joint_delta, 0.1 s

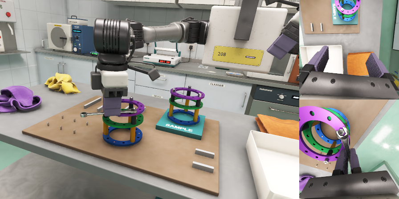R joints 82 33 -79 58 -99 92 -107, 677 -308 127, 0 0 -100, 76 65 0, 10. L joints 76 31 -52 115 -80 97 -18, 435 65 295, -7 -44 -89, -98 19 -1, 94. Torso joints 338. Camera 1055 -87 317, -89 -29 -34, -34 94 8

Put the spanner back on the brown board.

R505490500471499500479490
